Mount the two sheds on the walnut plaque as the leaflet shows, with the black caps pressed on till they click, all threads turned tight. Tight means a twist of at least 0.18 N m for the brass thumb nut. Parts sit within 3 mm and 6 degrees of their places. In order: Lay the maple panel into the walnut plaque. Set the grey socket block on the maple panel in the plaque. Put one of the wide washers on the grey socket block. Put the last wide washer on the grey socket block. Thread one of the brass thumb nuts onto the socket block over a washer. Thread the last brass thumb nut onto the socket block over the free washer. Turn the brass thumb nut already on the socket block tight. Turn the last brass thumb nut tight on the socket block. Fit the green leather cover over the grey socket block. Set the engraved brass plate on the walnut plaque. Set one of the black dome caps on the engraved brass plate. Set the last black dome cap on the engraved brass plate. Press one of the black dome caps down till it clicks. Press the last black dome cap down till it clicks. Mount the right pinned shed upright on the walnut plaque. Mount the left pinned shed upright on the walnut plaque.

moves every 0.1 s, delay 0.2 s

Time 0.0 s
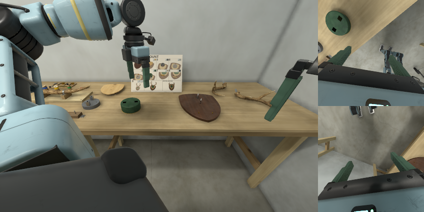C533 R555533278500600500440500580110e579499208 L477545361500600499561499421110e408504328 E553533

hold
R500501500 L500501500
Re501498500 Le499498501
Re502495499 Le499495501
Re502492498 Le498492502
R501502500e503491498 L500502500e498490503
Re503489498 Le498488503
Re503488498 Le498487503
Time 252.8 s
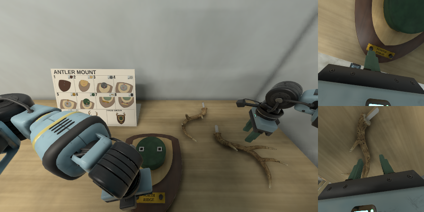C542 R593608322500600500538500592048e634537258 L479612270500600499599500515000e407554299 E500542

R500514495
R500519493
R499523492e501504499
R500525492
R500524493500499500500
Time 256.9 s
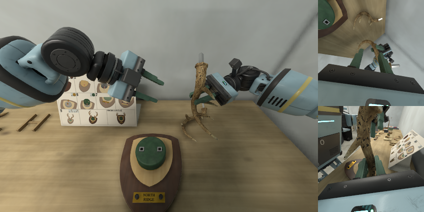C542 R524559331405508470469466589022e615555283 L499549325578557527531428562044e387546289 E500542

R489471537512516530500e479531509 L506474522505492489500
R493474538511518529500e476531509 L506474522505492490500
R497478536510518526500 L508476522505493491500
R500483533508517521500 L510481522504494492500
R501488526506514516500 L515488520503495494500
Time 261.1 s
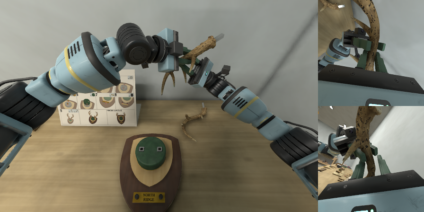C542 R518538360419441504545442568048e596577289 L527538356580532551497418557022e415548301 E500542

R501502500
R505504500
R511508499
R519514499
R527520499 L500499500
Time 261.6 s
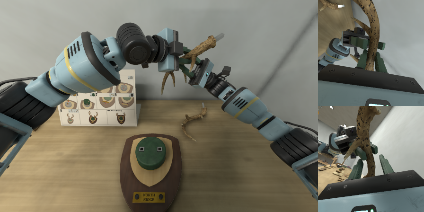C542 R521540360419441504545442568048e597578289 L527538356580531551496418557022e415548301 E500542

R534524499 L499499500
R538527498e513504490 L498500499501500501500
R536526498e511503491 L492502498503502504500
R531522499e507503494 L484505496506504510500
R521516499 L474509493509506517500
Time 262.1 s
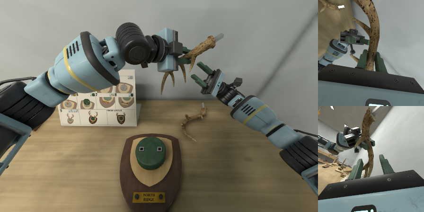C542 R540554359419441504545442568048e603581283 L524539355580533550501416554022e413547301 E500542

R511508499 L466513489512508523500
R505503499 L463516487515511527500
L465520486516513530500e477482489
L470521484516514531500e482481490
L476521483516514531500e487483492
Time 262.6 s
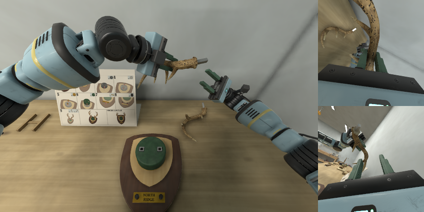C542 R545557359419441504545442568048e605582282 L508546350570553548544415531022e401540296 E500542

L481523482516515531500e495483495
R500500500 L485521482515516531500
L490521481515516531500
L493523480514516531500
L497523480513517531500
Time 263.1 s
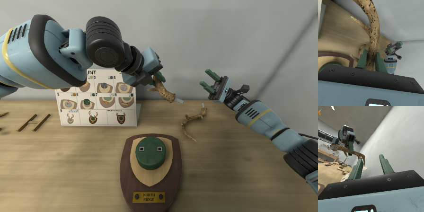C542 R545557359419441504545442568048e604582282 L498558340547573550587451490022e398531294 E500542

L501522480513517532500e521480504
L507523478512517532500e532478506
L514523477511517532500
L519524477510516530500
L524523478510516528500
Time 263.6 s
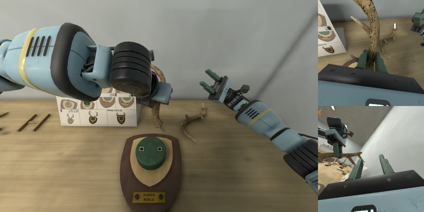C542 R545558359419441504545442568048e604582282 L500571329518580557589512456022e413522297 E500542

L523523481508513524500
L518519485505509518500
L512514490503506511500e528496499
L506510495
L502505499501501501500
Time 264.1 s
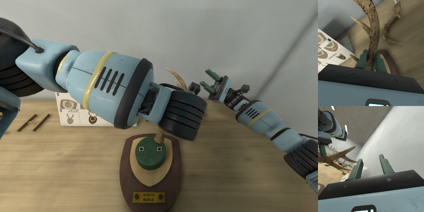C542 R545557359419441503545442568048e604582282 L510582320501576565566549443022e436518298 E500542

L500502500500500500500
hold
hold
hold
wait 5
L499500500
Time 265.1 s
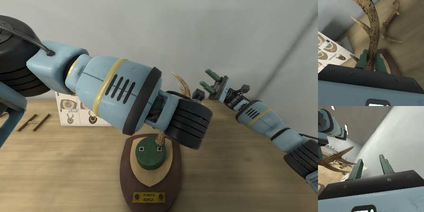C542 R545557359419441504545442568048e604582282 L511583320501575566565550442022e438519298 E500542

L499501501500499500500
L498503501
L498505501500499500500
L498506501501499500500
L499506502501499500500
L500506501
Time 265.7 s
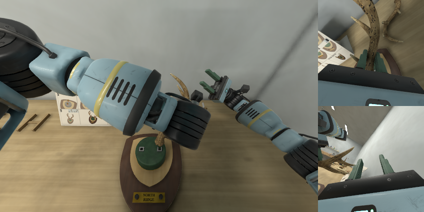C542 R545557359419441504545442568048e604582282 L510586320499575566566550443022e438520299 E500542

L500506500
L500505499
L500505499
L500506500
L500507500
